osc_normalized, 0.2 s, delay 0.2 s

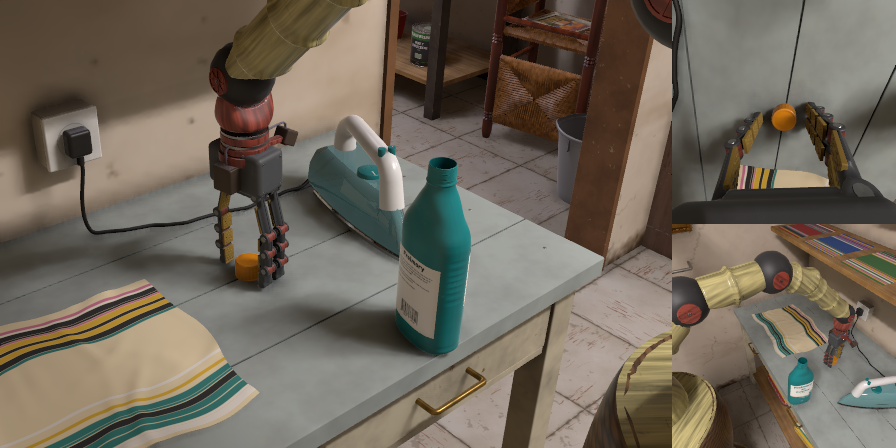R 566 -495 24, 0 0 -100, -84 55 0, 70. Camera 397 542 699, 4 -86 -51, -100 -6 3

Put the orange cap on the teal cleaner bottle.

[-0.002, 0.005, -0.001, 0.005, -0.012, 0.000, 0.64]
